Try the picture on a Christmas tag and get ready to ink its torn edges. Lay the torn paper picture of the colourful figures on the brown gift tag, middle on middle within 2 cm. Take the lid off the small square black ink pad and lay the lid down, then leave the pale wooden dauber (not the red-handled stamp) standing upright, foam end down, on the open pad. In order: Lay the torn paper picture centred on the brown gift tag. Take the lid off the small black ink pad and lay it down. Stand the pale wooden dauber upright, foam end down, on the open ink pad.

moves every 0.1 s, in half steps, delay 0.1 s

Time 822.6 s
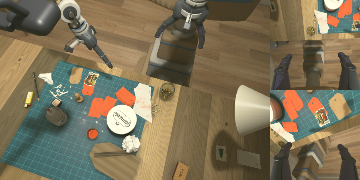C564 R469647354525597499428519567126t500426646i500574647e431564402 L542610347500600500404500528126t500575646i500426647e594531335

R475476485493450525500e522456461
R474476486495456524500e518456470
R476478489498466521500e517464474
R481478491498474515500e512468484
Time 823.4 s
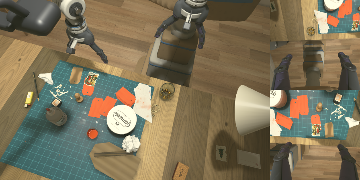C564 R460641349500600500403500526126t500426646i500574647e437550392 L542610347500600500404500528126t500575646i500426647e594531336

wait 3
R504494502
R506494503
hold
hold
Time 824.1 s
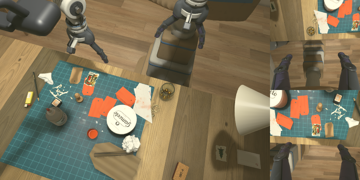C564 R460640350500600500403500526126t500426646i500574647e437549393 L542610347500600500404500528126t500575646i500426647e594531336

R500520500t500503500i500497500
R497544500501500501500t500512500i500488500
R496568498 L501498501
R494582497t500510500i500489500
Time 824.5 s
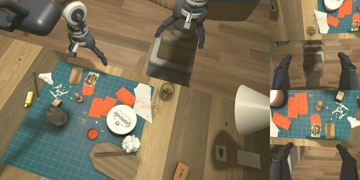C564 R460647349500600500403500526117t500433647i500566647e437552391 L542610347500600500404500528126t500575646i500426647e594531336

R494590497t500507499i500490499
R494582497t500506500i500489500
R497570500t500506500i500489500
R500558503t500506500i500488499
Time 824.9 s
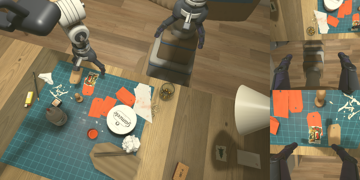C564 R458665348500600501403500526095t500443646i500554647e438562387 L542610347500600500404500528126t500575646i500426647e594531336

R503542503t500507500i500488496
R501528501t500507500i500488491e509514489
R503514500t500508500i500487485
Rt500508497i500496493
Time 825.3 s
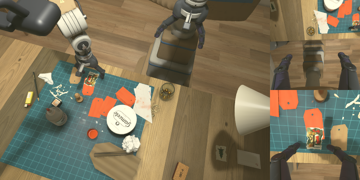C564 R458674348500600501403500526071t500451646i500538641e440568385 L542610347500600500404500528126t500575646i500426647e594531336

Rt500508494i500497493
Rt500508491i500499496
Rt500508490
Rt500504494
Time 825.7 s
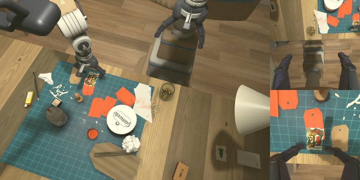C564 R458675348500600500403500526055t500461639i500533632e440568385 L542610347500600500404500528126t500575646i500426647e593531336

Rt500503496
Rt500502497
Rt500503496
R503498503t500502501i500496499
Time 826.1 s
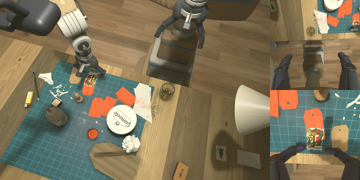C564 R458675348500600500403500526050t500466633i500532630e440568385 L542610347500600500404500528126t500575646i500426647e593531336

R504500502t500499501i500500501
R504502502501502501500t500501500i500499500
Rt500501497i500502500
Rt500501497i500501500
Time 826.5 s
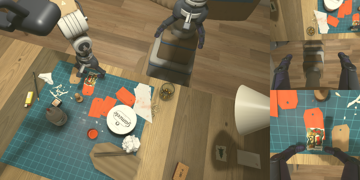C564 R458675348499600501404499527048t500467633i500531631e441569384 L542610347500600500404500528126t500575646i500426647e593531336

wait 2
R504498502
R504504502
R501508501
R501508501
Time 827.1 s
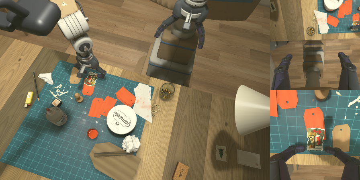C564 R459676348499600501404499527048t500467630i500532631e441569384 L542610347500600500404500528126t500575646i500426647e593531336

R503506500
R503504500
R501504501
R503504503
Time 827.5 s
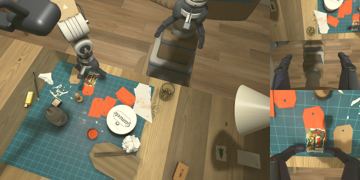C564 R459678348499600501404499527048t500467630i500532631e442571383 L542610347500600500404500528126t500575646i500426647e593531336

R503502503
R501502501
R501502501
R501502501
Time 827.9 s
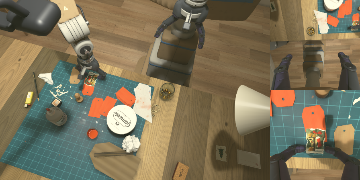C564 R458679348499600501404499527048t500467630i500532631e442571383 L542610347500600500404500528126t500575646i500426647e593531336

R503500500
R501496501
hold
hold
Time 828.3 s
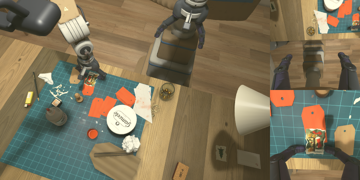C564 R458680348499600501404499527048t500467630i500532631e442572383 L542610347500600500404500528126t500575646i500426647e593531336

hold
hold
hold
R504498502
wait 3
R501498501
hold
hold
R501500501t500504500i500495500
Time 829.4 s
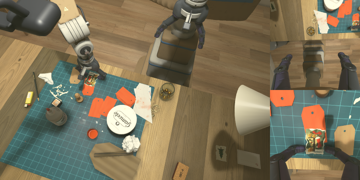C564 R459680348499600501404499527048t500467630i500532630e442572383 L542610347500600500404500528126t500575646i500426647e593531336

hold
R501500501500500503500
Rt500503500i500499500
Rt500505500i500497499
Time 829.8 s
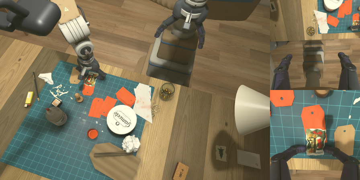C564 R458680348498600501404498527041t500471629i500528630e442572383 L542610347500600500404500528126t500575646i500426647e593531336

R503500503500500500500t500505499i500496498
Ri500496499
hold
hold
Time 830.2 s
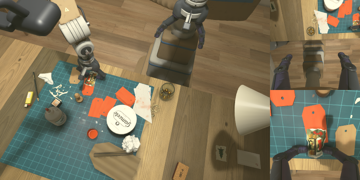C564 R459680348499600501404499527033t500476628i500525629e442572383 L542610347500600500404500528126t500575646i500426647e593531336

Rt500501501
Ri500501501
Rt500500501
Rt500500501
R501496501i500501501
R501490501
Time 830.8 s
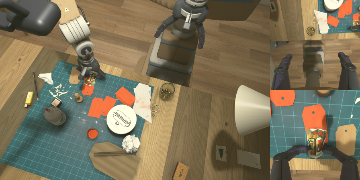C564 R459680348499600501404498527031t500477629i500525630e442572383 L542610347500600500404500528126t500575646i500426647e593531336

R501484501
R503474500
R503468500499500499500
R503468500
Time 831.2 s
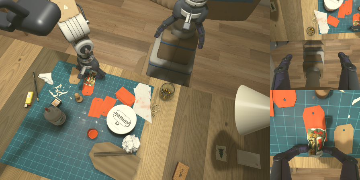C564 R458678348498600501404498527032t500476629i500525630e441570384 L542610347500600500404500528126t500575646i500426647e593531336

R501474501
R503484503
hold
hold
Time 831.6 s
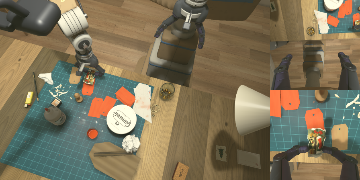C564 R459673348499600500404499527032t500476629i500525630e440568385 L542610347500600500404500528126t500575646i500426647e593531336

hold
hold
R481494506500494500500
R458492511500488500500
R440494514500482500500
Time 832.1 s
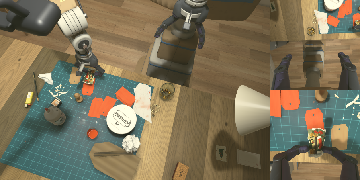C564 R457673349499600500403499525032t500476629i500525630e439567386 L542610347500600500404500528126t500575646i500426647e593531336

R434498517500480500500
R436502516500480500500
R447508513499482501500
R466518510
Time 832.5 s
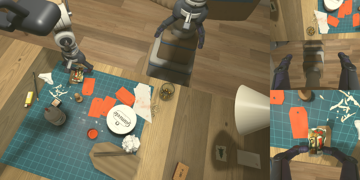C564 R444673351500600500401500512032t500476629i500525630e436566392 L542610347500600500404500528126t500575646i500426647e593531336

R486524505
R497522503501500501500
R501516501
R503508503500500500500
